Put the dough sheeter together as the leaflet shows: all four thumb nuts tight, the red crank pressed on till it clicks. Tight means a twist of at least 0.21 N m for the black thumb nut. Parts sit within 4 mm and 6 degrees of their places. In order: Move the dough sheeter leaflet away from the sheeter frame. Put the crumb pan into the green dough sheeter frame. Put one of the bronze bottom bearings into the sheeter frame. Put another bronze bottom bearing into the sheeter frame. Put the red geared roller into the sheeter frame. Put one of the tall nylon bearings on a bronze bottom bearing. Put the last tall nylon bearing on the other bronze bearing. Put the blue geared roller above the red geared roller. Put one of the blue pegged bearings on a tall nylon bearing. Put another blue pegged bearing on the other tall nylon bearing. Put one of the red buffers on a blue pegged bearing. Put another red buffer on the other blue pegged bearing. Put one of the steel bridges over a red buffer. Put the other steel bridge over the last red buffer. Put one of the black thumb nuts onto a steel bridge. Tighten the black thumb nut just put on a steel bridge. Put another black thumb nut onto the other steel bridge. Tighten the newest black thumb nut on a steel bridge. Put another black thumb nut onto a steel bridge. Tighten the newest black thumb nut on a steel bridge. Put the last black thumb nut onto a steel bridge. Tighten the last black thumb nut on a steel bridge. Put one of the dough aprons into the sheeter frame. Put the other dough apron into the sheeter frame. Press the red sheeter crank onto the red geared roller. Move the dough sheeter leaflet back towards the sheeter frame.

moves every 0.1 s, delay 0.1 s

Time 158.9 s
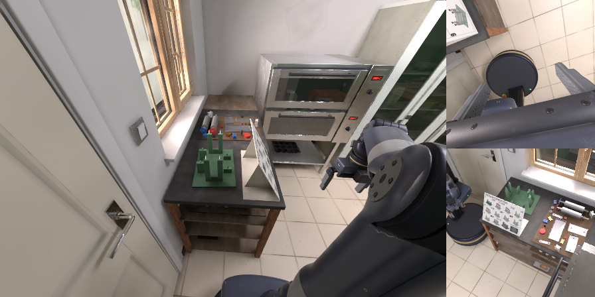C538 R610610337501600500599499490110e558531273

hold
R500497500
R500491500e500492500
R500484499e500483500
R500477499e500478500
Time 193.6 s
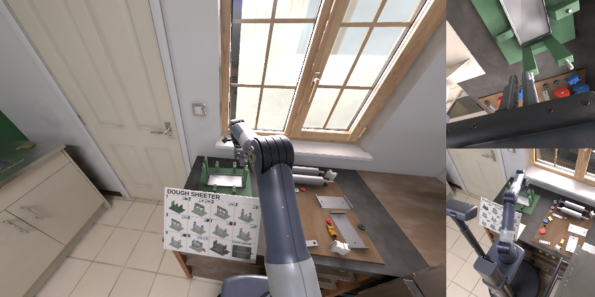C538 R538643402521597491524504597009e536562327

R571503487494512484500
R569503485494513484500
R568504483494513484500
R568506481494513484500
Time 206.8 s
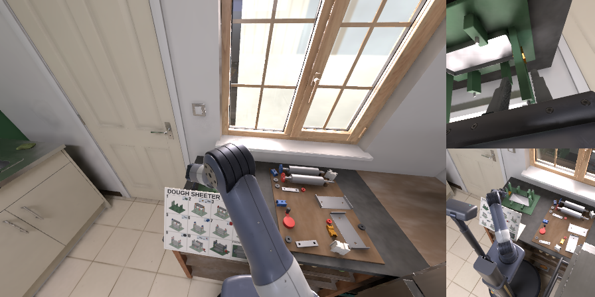C538 R476655402504575566400500505035e509555311

R511445502500505500500
R523456506499510501500
R537471510499516502500
R551486514499522502500
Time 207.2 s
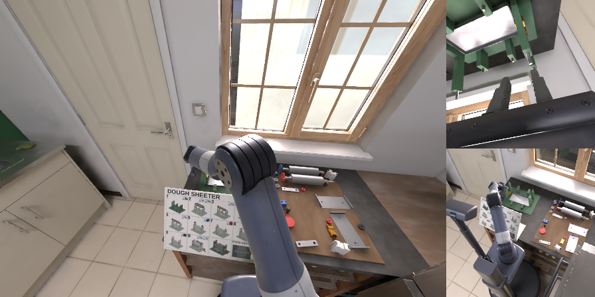C538 R485636405512576564402499519035e516548305

R562496514499526503500
R566502511499528503500
R569504506500530502500
R569506502500530502500
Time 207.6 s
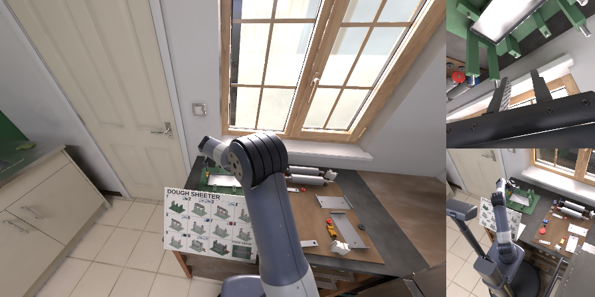C538 R513636410533577554419495558035e523549310

R568508497499530502500
R568509493499531502500
R567509489500531501500
R566511485500531501500
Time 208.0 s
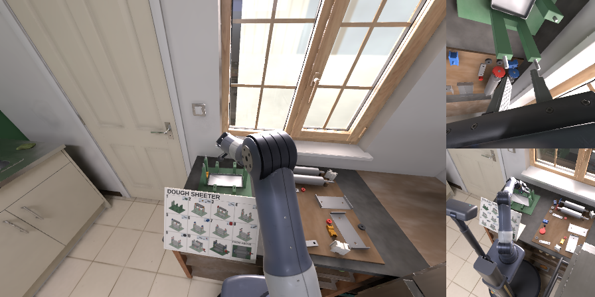C538 R542641407551579533453494588035e531552317

R564512481500532501500
R562514477499533501500
R560515473499533500500
R557517469499533500500
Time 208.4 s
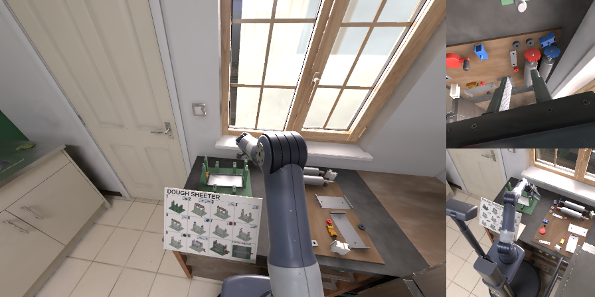C538 R569647398559581505501494600035e541557323

R555518465499534500500
R552520462498535500500
R549521459498535499500
R545523457497535499500
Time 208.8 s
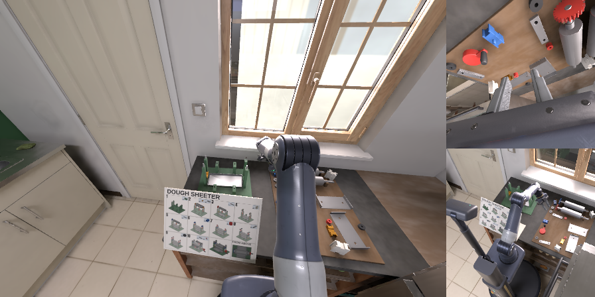C538 R592656382553580473550496586035e553562328

R542525455496536499500
R538526453495536498500
R534528451494537498500
R530529451494538499500
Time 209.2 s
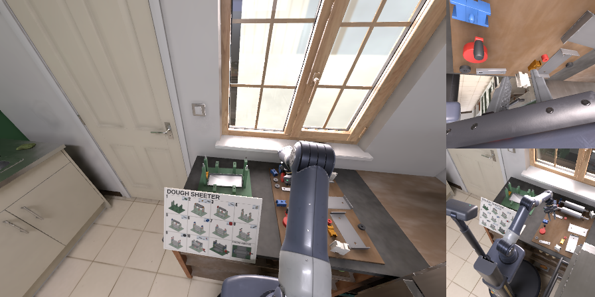C538 R609668362531577443588499547035e570572331

R526529453493536499500
R521527458493533499500
R515521467494526499500
R510514477496517500500
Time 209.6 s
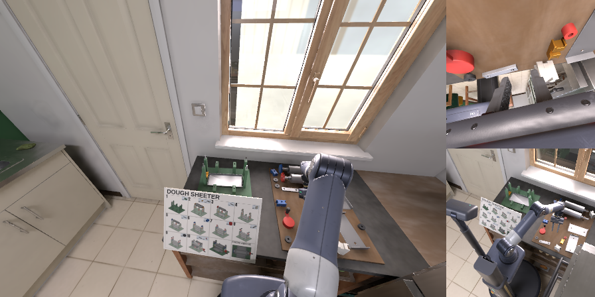C538 R618680344499570428600500499035e587584330

R504508488498509500500
R501503495499504500500
R500500498
hold
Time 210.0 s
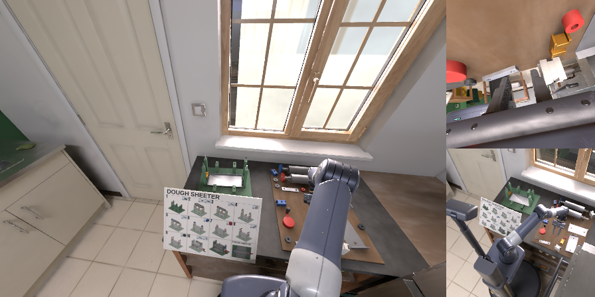C538 R620682341493568427600500490035e590587329

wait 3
R499500500
R498500500
hold
hold
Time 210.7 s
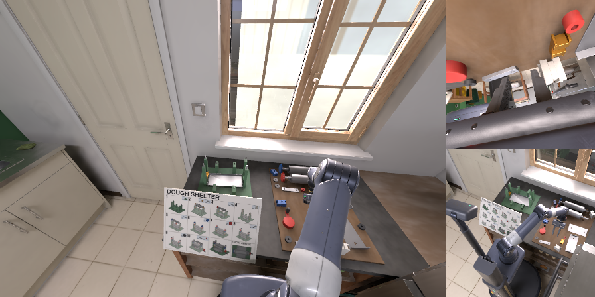C538 R619682341493568427600500491035e590587330

hold
B500496500
B500483500
B499468500
B499459500
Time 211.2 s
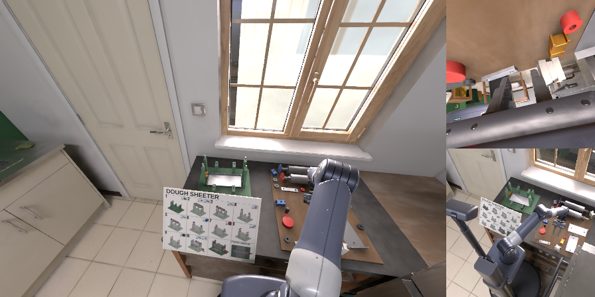C538 R620682341493568427600500491035e593587329

R502500498 B500462500
B500474500
hold
hold
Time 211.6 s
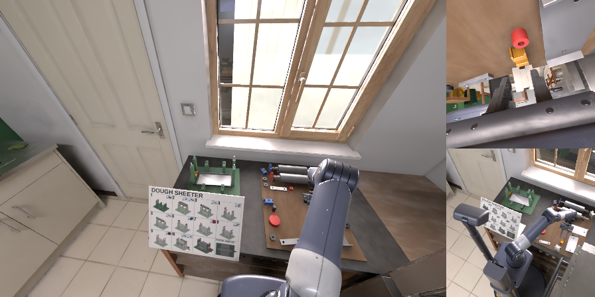C538 R619682341493568427600500491035e589587330

hold
hold
hold
hold
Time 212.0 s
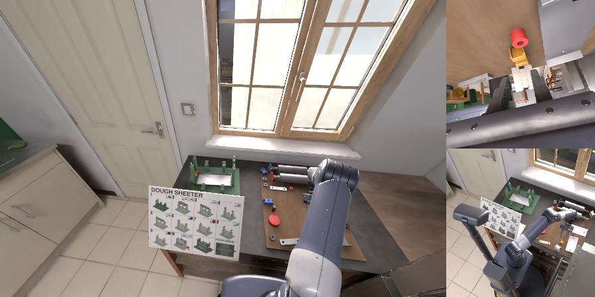C538 R619682341493568427600500491035e590587330

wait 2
R500500499
R500503499
R501507499
R502512499
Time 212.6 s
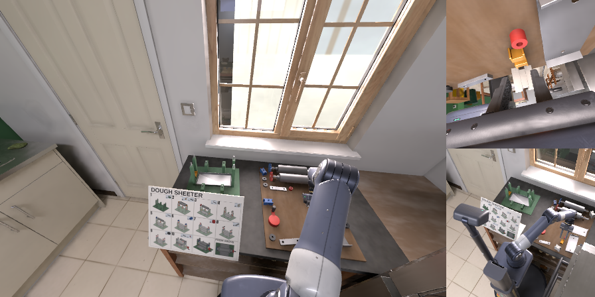C538 R620683341493568427600500491035e590588330

R502516499
R501518499
R500516499
R500512498
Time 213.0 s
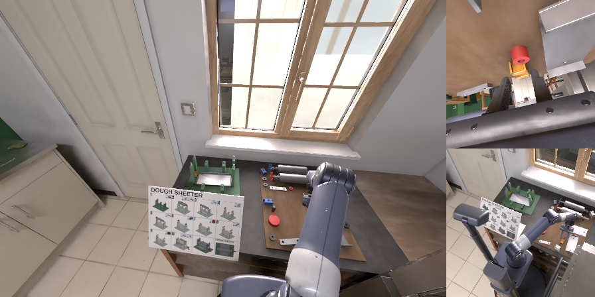C538 R620690341493568427600500491035e592594331

R500507499
R500503499
hold
hold
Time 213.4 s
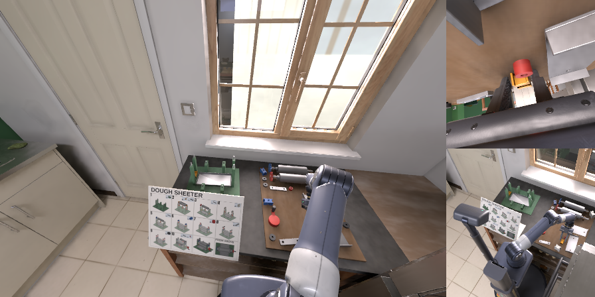C538 R620693341493568427600500491035e592595332

R499499499500500500478
hold
hold
hold
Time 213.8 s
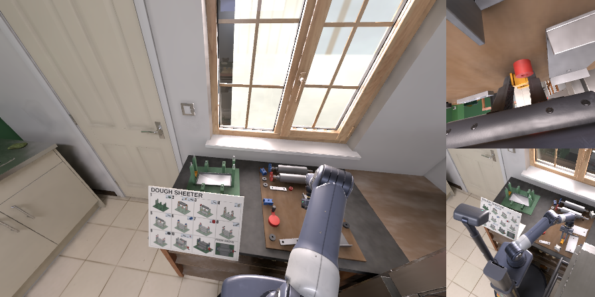C538 R620693341493568427600500491025e592595332

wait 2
R500499499
R500495499
R500489500501499500500
R499480505502495500500
R498473511503489501500
